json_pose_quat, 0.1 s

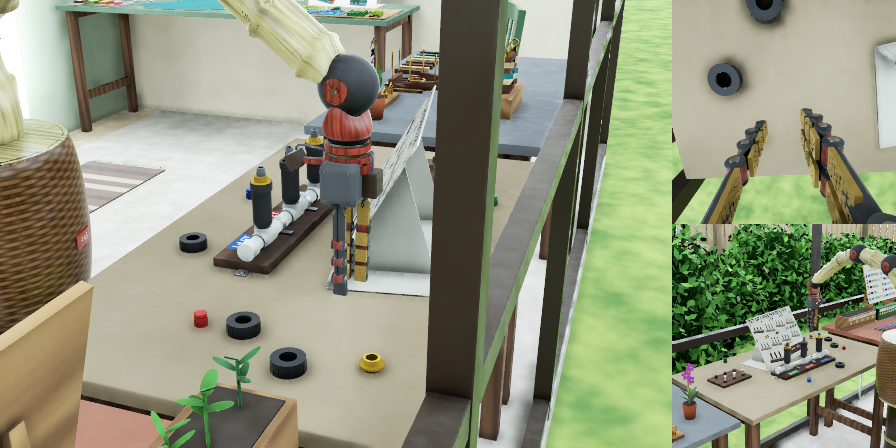R 717 -284 117, -1 0 -100, 27 96 0, 41. Base. Camera 797 -1336 633, -8 92 -38, 100 9 -1
{"arm": {"position": [0.717, -0.284, 0.117], "rotation": [0.006, -0.136, -0.991, -0.001], "gripper": 0.041}, "base": [0.000, 0.000, 0.000]}

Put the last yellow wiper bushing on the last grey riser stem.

{"arm": {"position": [0.741, -0.324, 0.087], "rotation": [0.001, -0.136, -0.991, 0.002]}}
